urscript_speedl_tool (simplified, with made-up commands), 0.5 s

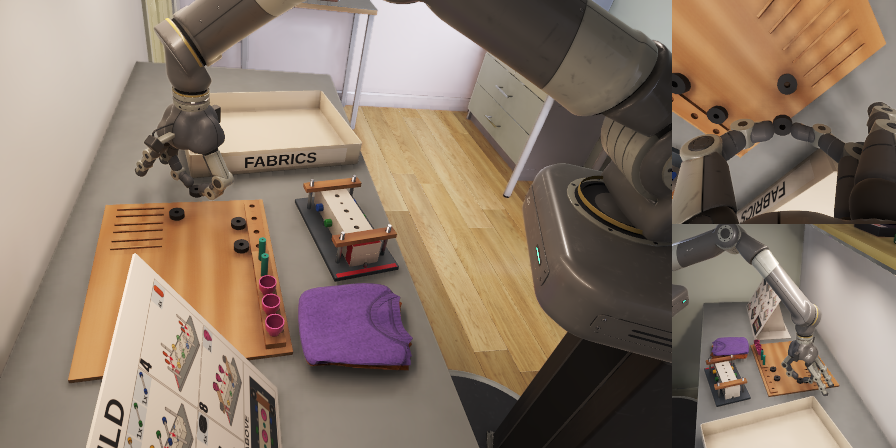R -200 536 730, -2 100 1, -86 -2 51, 19, tips 0 -24 158, 30 113 167, 0 19 161, -30 113 167. Camera 588, 9 62 78, 99 -14 0

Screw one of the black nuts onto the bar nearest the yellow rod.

speedl(in_tool([-0.052, -0.174, -0.113, 0.00, 0.01, -0.16]), a=5)
rq_move(247)
set_thumb([0.000, 0.000, 0.000])
set_index([0.000, -0.020, 0.012])
set_middle([0.000, 0.000, 0.000])
set_ring([0.000, -0.024, 0.012])
